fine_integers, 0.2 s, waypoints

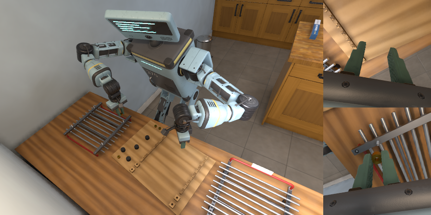R 431 -42 945, 0 1 -100, 100 -8 0, 16. L 396 398 985, -1 -1 -100, -66 -75 1, 38. Base. Camera 809 694 1754, -50 -49 -71, -65 76 -8
43131,-4191,94533,-23061,-21266,-59,1578,39558,39835,98465,29366,-10972,-52,3800,0,0,0

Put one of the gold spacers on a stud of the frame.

43131,-4191,89533,-23071,-21256,-64,44,39560,39875,98415,29366,-10974,-50,3800,-7,-25,-3
